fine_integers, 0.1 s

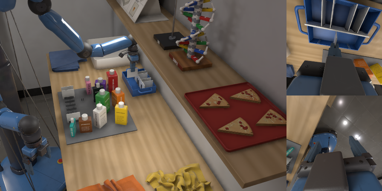R 439 -299 152, 0 0 -100, 0 -100 0, 94. L 407 622 131, 0 0 -100, 73 -69 0, 2. Base. Camera 1168 -848 1133, -33 73 -59, 90 44 4
43875,-29872,15212,31413,4,-4,9400,40725,62244,13060,28864,12393,-63,175,0,0,0

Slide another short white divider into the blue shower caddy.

43875,-29876,15210,31413,3,-2,9400,40806,62375,12026,28872,12394,-39,0,-6,-2,0
